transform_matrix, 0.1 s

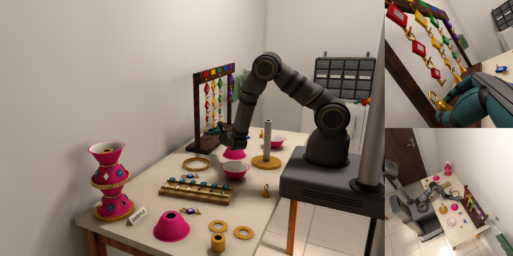R 558 -98 109, 98 -5 -19, -4 -100 5, 8, tips 13 25 104, 14 52 105, 6 38 53. Base. Camera 17 1027 537, 46 -83 -31, -88 -47 -3
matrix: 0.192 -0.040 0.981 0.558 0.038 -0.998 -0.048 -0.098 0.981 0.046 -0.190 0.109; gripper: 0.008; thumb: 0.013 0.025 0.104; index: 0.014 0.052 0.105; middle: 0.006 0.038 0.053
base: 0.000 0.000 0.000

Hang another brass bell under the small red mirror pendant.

matrix: 0.144 -0.284 0.948 0.552 -0.038 -0.959 -0.282 -0.144 0.989 0.004 -0.149 0.114; gripper: 0.000; thumb: 0.013 0.035 0.102; index: 0.015 0.043 0.102
